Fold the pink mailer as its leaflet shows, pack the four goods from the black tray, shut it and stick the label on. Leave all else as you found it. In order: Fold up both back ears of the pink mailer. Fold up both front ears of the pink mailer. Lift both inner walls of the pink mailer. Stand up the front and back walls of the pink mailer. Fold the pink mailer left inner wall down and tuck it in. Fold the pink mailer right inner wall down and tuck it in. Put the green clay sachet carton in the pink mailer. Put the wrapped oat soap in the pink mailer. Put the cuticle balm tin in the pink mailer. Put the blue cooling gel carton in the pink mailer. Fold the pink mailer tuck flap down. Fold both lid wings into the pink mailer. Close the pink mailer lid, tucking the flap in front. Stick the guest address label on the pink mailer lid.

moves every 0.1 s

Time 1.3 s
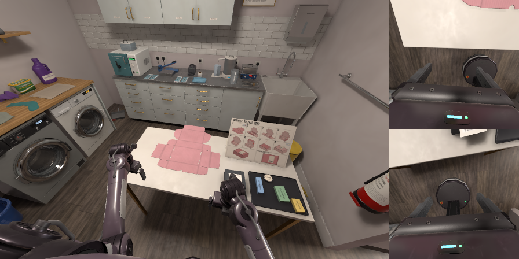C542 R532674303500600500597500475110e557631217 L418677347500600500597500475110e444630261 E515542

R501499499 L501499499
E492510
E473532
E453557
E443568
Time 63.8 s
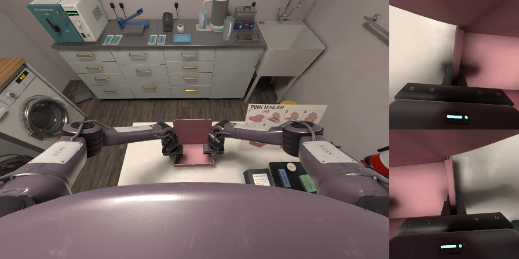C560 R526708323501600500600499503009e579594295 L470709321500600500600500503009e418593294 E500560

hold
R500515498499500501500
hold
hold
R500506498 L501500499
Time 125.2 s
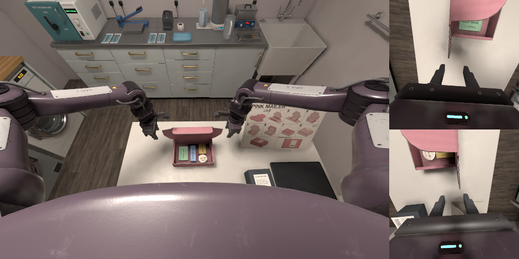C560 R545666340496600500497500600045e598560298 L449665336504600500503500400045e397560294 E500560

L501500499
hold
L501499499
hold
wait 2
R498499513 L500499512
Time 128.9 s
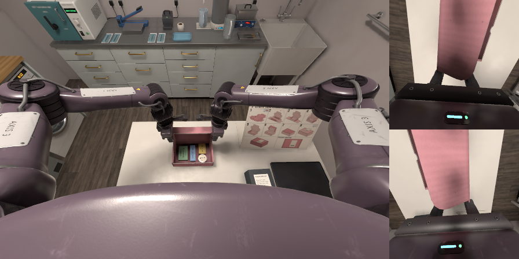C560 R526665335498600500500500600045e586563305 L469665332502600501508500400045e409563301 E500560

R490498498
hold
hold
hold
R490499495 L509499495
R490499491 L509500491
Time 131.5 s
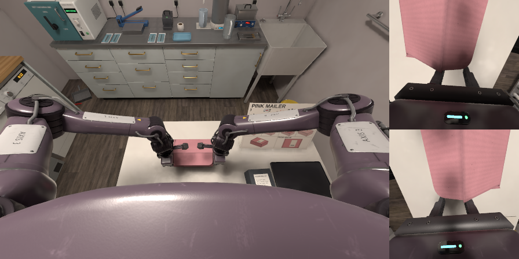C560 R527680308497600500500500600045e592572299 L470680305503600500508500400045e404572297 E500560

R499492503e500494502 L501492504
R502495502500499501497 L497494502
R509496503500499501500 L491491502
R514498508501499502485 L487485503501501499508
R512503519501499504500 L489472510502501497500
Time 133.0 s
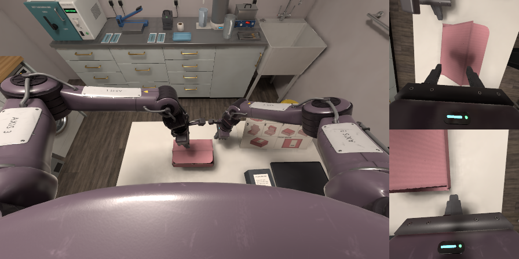C560 R532693345475597498495501600000e584577301 L493653322516598509505508400062e413561304 E500560

R498505507 L513499501
R499502503 L507499500
R500500500500500500500
L500500499
hold
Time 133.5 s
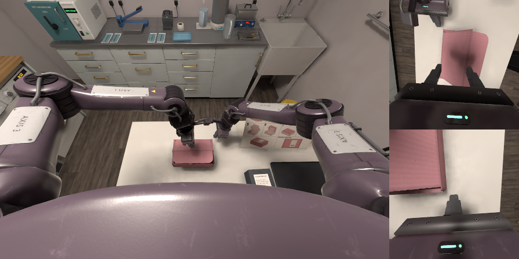C560 R531695348474597499496500600000e583578301 L497653323517598509505509400062e416562305 E500560

hold
hold
L499499499
hold
L499499499
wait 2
R496500496500501500500 L500506495500501500500
R491501494500503500500 L500514491500503500500e501504500
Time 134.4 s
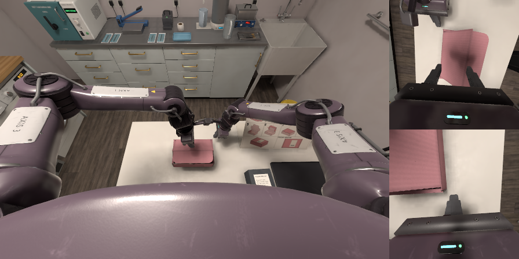C560 R531695347474597499497500600000e583578301 L497655322517598509504509400062e416563305 E500560

R482500495 L499520486
R471499498 L499523482
R460499498 L499526481
R454499498 L499525484
R454499497 L499523488
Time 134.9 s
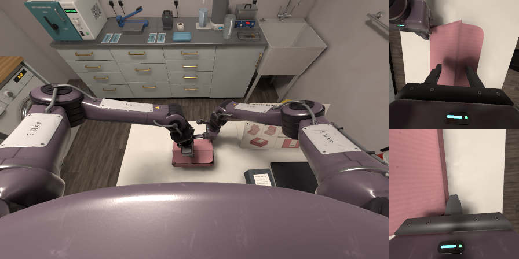C560 R514695346474597499499500600000e572582303 L497668314517598509502508400062e417570304 E500560

R460499496e467504504 L500521492
R474499495 L500517497501500500500
R488499495 L500514501503500500500
R497499495 L500513504505499500500
R499499495 L500513505506499500500
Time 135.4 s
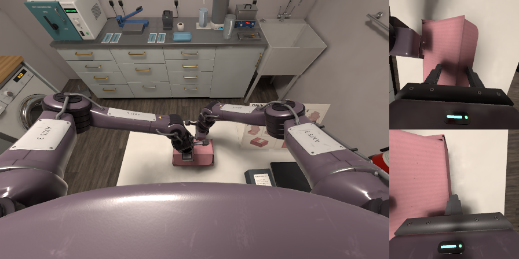C560 R501695345474597500499500600000e564583304 L497677313517598512503512401062e418575303 E500560

R500499496 L500512507507499500500e503504500
L500511508507499500500
L500508506506499500500
L500505503505499500500
L500506500506499500500
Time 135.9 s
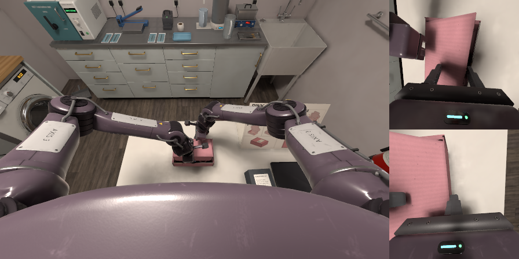C560 R501695344474597500499499600000e564583304 L497682316517596522504521402062e419577302 E500560

L500507497507499500500
L500507495505499500500
L500506494
L501505494494501500500
L502504494487502500500
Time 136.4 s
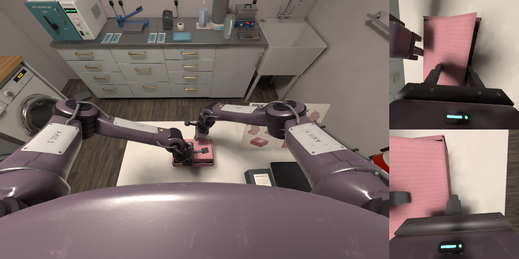C560 R501695344474597500499500600000e564583304 L497685314516595528505528404063e420580301 E500560

L502504495484502499500
L501505496483503499500
L500506496483503500500
L500507497485502500500e513500504
L500508498488502500500
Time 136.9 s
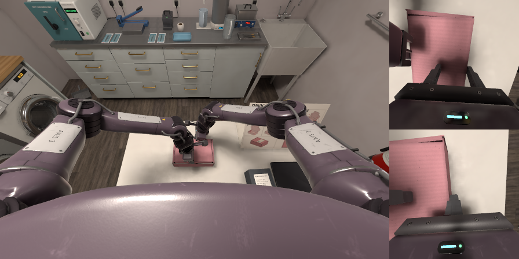C560 R501695344474597500499500600000e564583304 L497688313517599499501499400064e423579303 E500560

L500507499490502499500
L501506499
hold
L501501498499500500500
hold
hold
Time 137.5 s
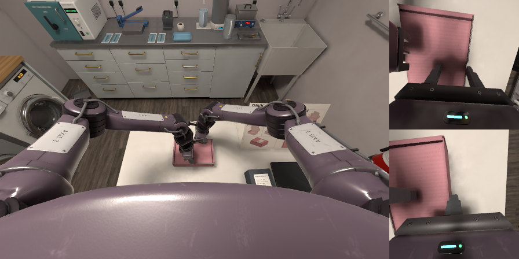C560 R501695344474597500499500600000e564583304 L497690313517598491499491400061e425580303 E500560

R507491502501500501500 L501491498
R516483505502501502500 L499481500499500499482
R525473502506502504500 L493477511501500496500
R529465493510503507500 L485480523503499493460
R530462485512502508500e566478480 L481486528504499491500
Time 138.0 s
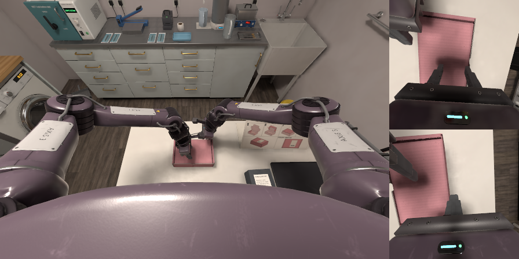C560 R511684344468594509502491600000e584577301 L493682318523597493500492400046e417575301 E500560

R529464478512501507510 L480492530505499490463
R526468470512499506508 L481495527504499491500
R524473464512498504510 L484497522503499492483
R523475461512497503500 L489498516503499494500
R523476460512496503504 L492498510502499496500
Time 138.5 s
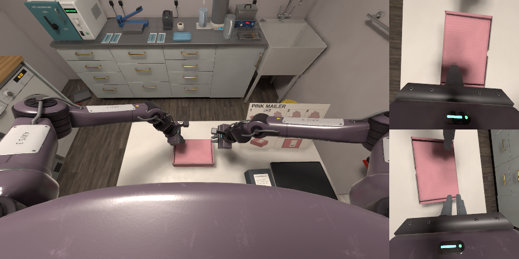C560 R524668330459587528503471596010e614567282 L485679331537593499501499400000e406573297 E500560

R523477459512496503500 L496498505
R524478458512497503512
R525479458512497503500
R526482459512496503503
R528487459512497503500
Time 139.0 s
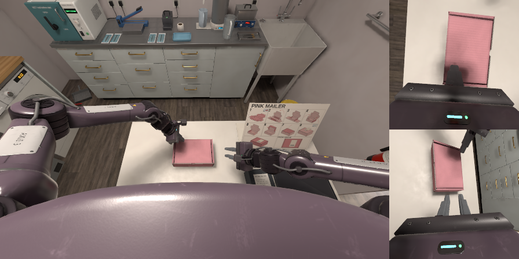C560 R537656308453577543499450587021e630559249 L483679334539592500501500400000e405573297 E500560

R531491459512497502500
R533495460511497501500
R534500461510498501503e499476472 Le502501501
R536506463510498501500e498481489 Le503497503
R538511464509498501500e499490499
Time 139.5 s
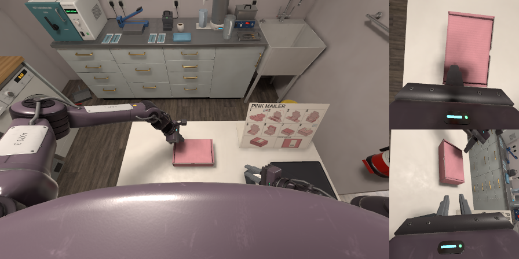C560 R555653287448565556497434575024e631545229 L483679334539592501501500400000e405573298 E500560

R538515467508499501500e501500507
R537518468507499500500e501511513
R537520469507499500500e502520515
R537521470506500500500
R534522471506500500500
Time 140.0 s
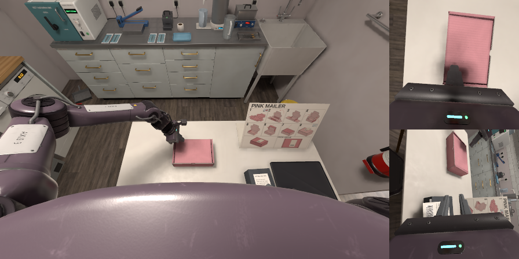C560 R577662269446556563496423564024e631552235 L483679334539592500501500400000e405573298 E500560

R529524471507500500500e495545510
R519525475506500500500e492548501
R511526478505501500500e490544491
R504522485504501500500e490534488
R500516489503501500500e491523490
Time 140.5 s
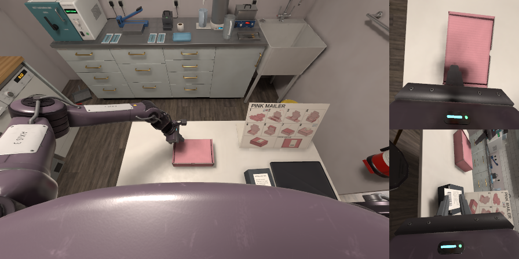C560 R589677255445548568497417556024e627575234 L483679334539592501501500400000e405573298 E500560

R499508495e495512494
hold
R500500500
hold
hold
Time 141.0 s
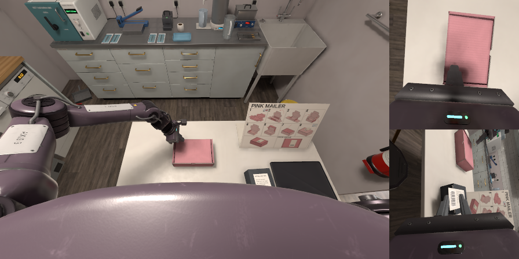C560 R589679254446547569497416554024e625578233 L483679334539592500501500400000e405573298 E500560

hold
R498500499
hold
hold
hold
R499509502502500500500
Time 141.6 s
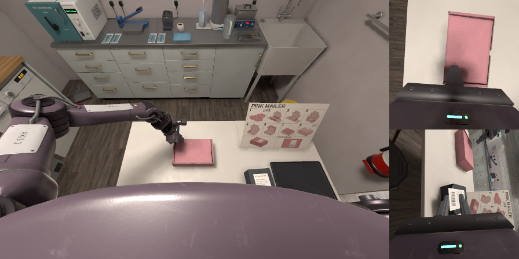C560 R589679254446547570497416554024e625578233 L483679334539592501501500400000e405573298 E500560

R498519505505500500500e488523489
R497522509506500500500e485526485
R498520510505500500500e486522488
R498513514503500500500e492512494
R498505516e500501500
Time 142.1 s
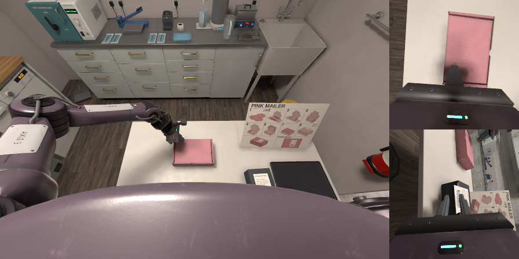C560 R588689261445540573497412547024e619590227 L483679335539592501501500400000e405573298 E500560

R498500514e503496502
R498499511e503496502
R499499506
hold
hold
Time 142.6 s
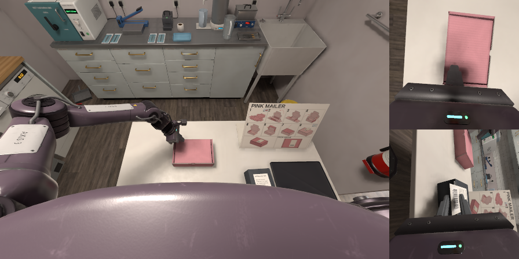C560 R588690265445541573497412547024e620588228 L483679334539592500501500400000e405573298 E500560

R500499498500500500476
hold
hold
R499499500
hold
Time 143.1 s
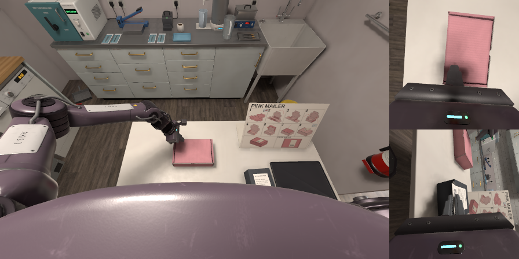C560 R588688266445539574497411546003e620588228 L483679335539592501501500400000e405573298 E500560

hold
hold
R499505500e503496498
R499503500
R499502499
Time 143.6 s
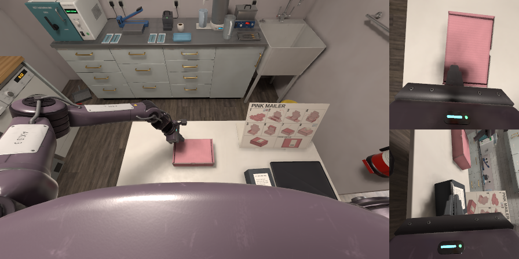C560 R588687266445538574497411545000e621587227 L483679335539592501501500400000e406573298 E500560

R499501499
R499501499
hold
hold
R499491495496501499500
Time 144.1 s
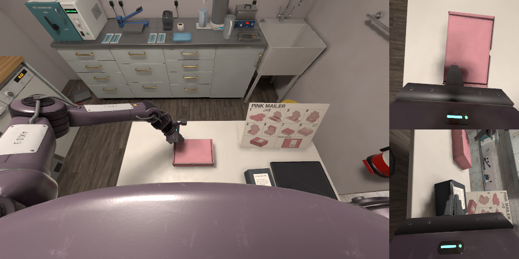C560 R588686266445540573497411546000e622585227 L483679334539592501501500400000e405573298 E500560

R499479492494501499500
R498466489492500499500
R494458492490500500500
R483459503490500500500
R471465515491500500500
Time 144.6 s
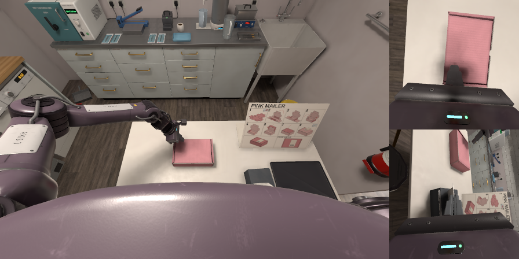C560 R583667265446553566497421561000e630561235 L483679334539592501501500400000e405573298 E500560

R463472524493500500500
R461477527494500500500
R461479528494500500500
R461480528494501500500
R460482529493501500500
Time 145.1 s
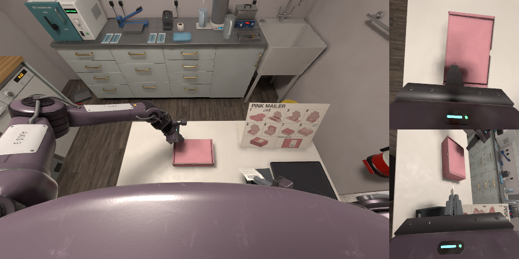C560 R564656278447560560497428569000e631546238 L483679334539592500501500400000e405573298 E500560

R460484530493500500500
R460487530494500500500
R459490530494501500500
R458494530493501500500
R458498530493500500500
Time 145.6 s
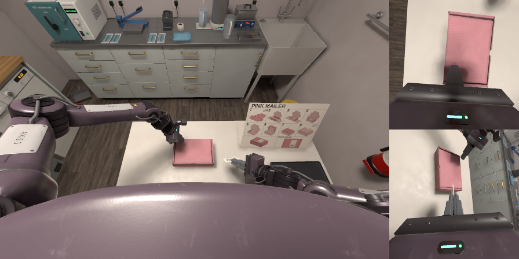C560 R539650298448568551498439579000e631553239 L483679334539592501501500400000e405573298 E500560

R459501531493500500500
R459504531493501500500
R459507530493501499500
R459510529493500499500
R460510528493500500500
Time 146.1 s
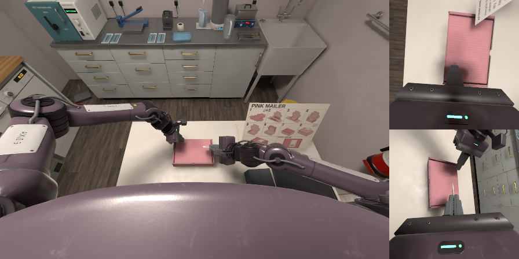C560 R517654315449575543499450586000e622584249 L483679334539592501501500400000e405572297 E500560

R462510527493500500500e465538537
R467512523494500499500
R474513518496500500500
R483515510497500500500
R492514504
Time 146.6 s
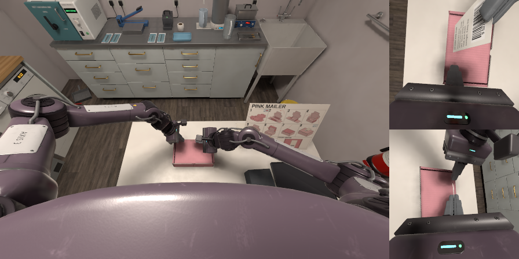C560 R503662326449578536499458591000e606599263 L484679334539592500501500400000e406573297 E500560

R497509500
hold
hold
hold
R501504500
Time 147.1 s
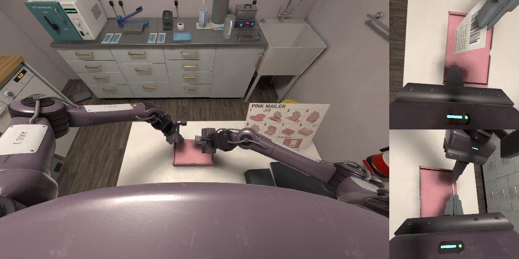C560 R502663326449578536499457590000e605601264 L483679334539592501501500400000e405573297 E500560

R501509499
R501512496
R500513493
R500513489
R500512485 L502500499
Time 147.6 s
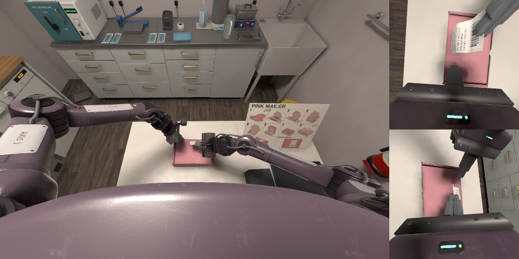C560 R503671323449578536499458591000e605602261 L483679334539592501501500400000e405573297 E500560

R500513484 L510501499
R500515485 L521503499
R501518488 L531505499
R501518490 L538506499
R501517493 L536508500
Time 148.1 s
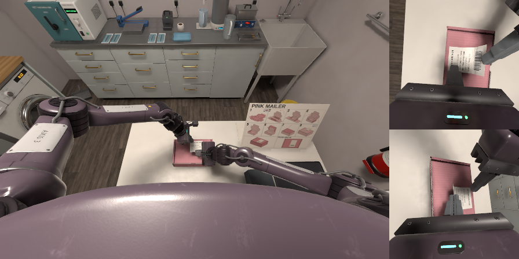C560 R503680316449578536499457590000e605604257 L499682334539592500501500400000e415577301 E500560

R500514495 L529510499
R500510496 L517512499
R499506496500500500512 L507513499
R499503497 L500509499
hold
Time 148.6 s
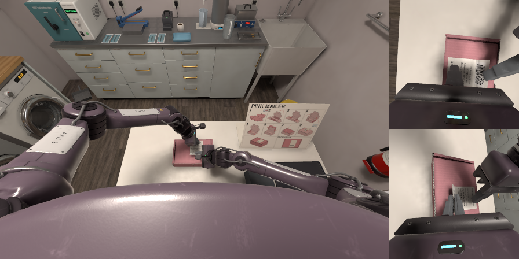C560 R503684315449578536499457590011e603605256 L505688334539592500501500400000e424582302 E500560

R499502499
hold
L500502499
L500505499
L500505499
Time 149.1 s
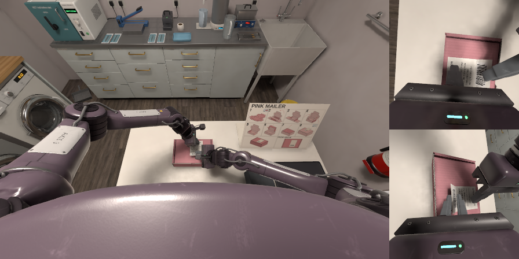C560 R503684315449578536499458591012e603605256 L505690334539592500501500400000e425583302 E500560

L500504499
hold
hold
R506492493499501499503
R511487485498503498495
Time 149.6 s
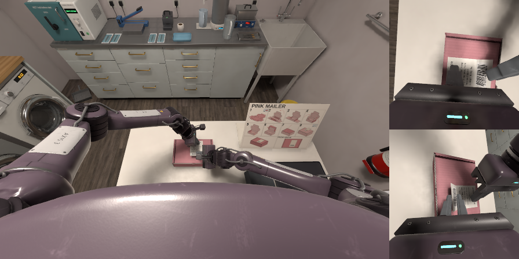C560 R505682314451579536499458591012e605605256 L505690334539592500501500400000e425583302 E500560

R513495475494506496500
R512506467491509494488
R509515469491510494500
R506522476493508495500
R504526489496504497500e492507500
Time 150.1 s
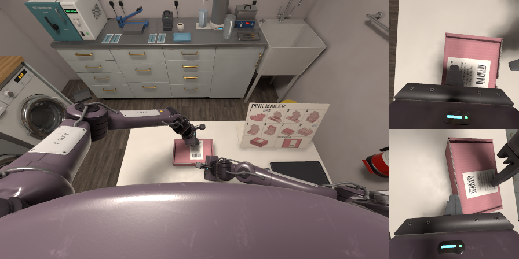C560 R510689300463588531510471595000e606605250 L505690335539592501501500400000e425583302 E500560

R501526501e491507505
R500519507 L499502497
R499511507 L499503493e501499501
R499505503 L499503487
R500501500 L499503480
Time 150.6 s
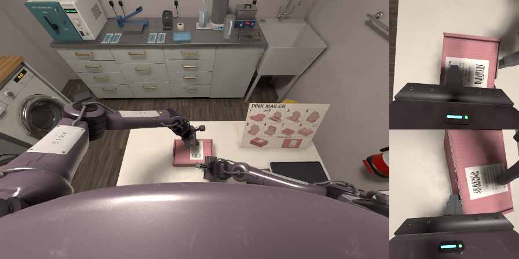C560 R510697302464588530510472595000e603607252 L505690332539592502502501400000e424582302 E500560

L500503475
R500499500500501500500 L500503473
L500503473
L499503474
L499503475
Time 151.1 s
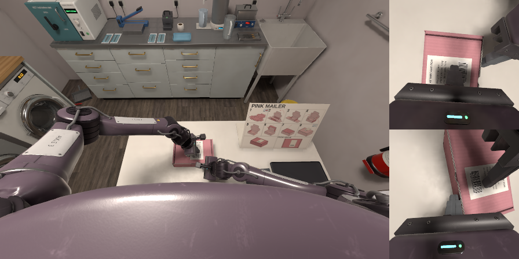C560 R510697302464588530511472595000e603607252 L505690321539592501501501400000e419584299 E500560

L499503475
L500503478
L500503480
L500503484
L500503489
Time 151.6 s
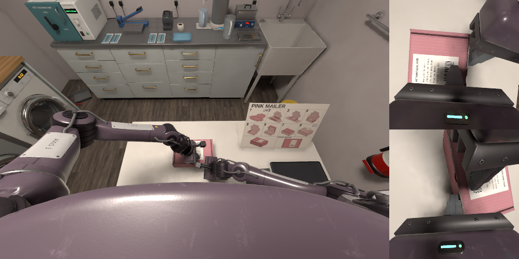C560 R510697302464588530511472595000e603607252 L505690312539592502502501400000e416585297 E500560

Le504499503
hold
hold
hold
R501493496 L499492497
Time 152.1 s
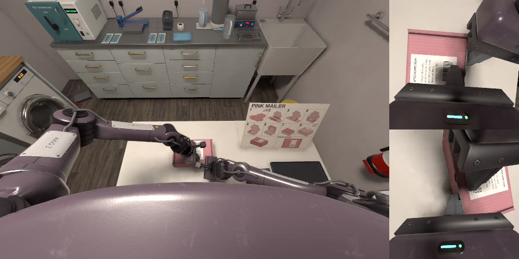C560 R510696302464588530511472595000e603607252 L505690312539592501501501400000e416584298 E500560

R504485492500500500513 L495481497499501500512
R513479496499499499500 L481475502500500500500
R522475505498498499527 L465476502500500501525
R527472511496498499500 L457477503500500502500
R529472512496499499540 L454478504500500502531e467476487
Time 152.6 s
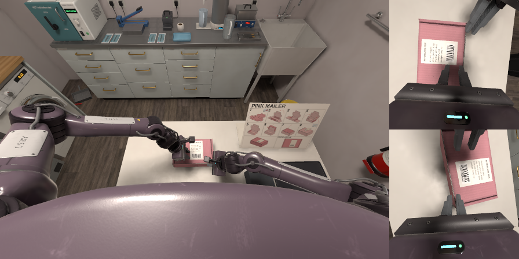C560 R521683304464590526508475597016e611599252 L489677312537593501501500400030e403576295 E500560

R531471512496499499500 L453479504e467475484
R530472511496498499527 L454479503500500501513
R527474511497498499500 L457480502
R523477509497499499507 L461482503500500501507
R519481507497499499500 L467485502500500502500
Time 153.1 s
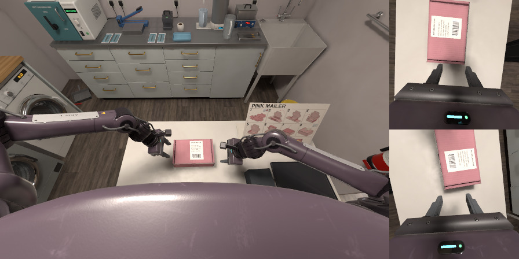C560 R536669310466592519506481598057e619588254 L466667315535594501501501400057e386564283 E500560

R516485506498499499503 L474488502500500501504
R512489505 L481492501
R508492503499500500500 L487494500
L493496499500500501500
R501499500 L498499499
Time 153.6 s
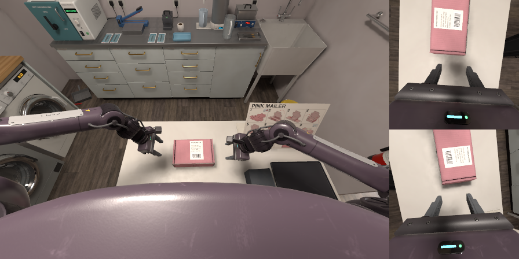C560 R540664312466592517505484599060e621583255 L458663315534594501501501400061e381560277 E500560

hold
hold
hold
hold
hold
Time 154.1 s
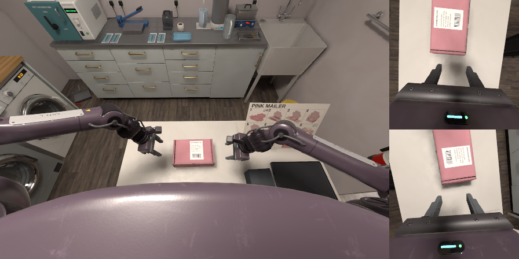C560 R540664312466592517505484599060e621583255 L458663315534594501501500400061e381560277 E500560

hold
hold
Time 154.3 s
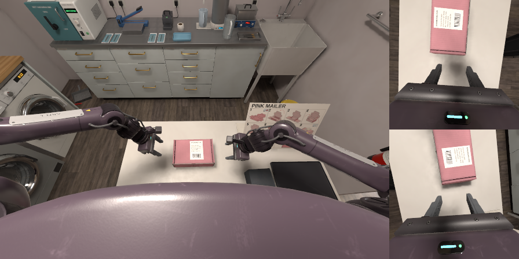C560 R540664312466592517505484599060e621584255 L458663315534594501501500400061e381560277 E500560

hold
hold
L500499499
done
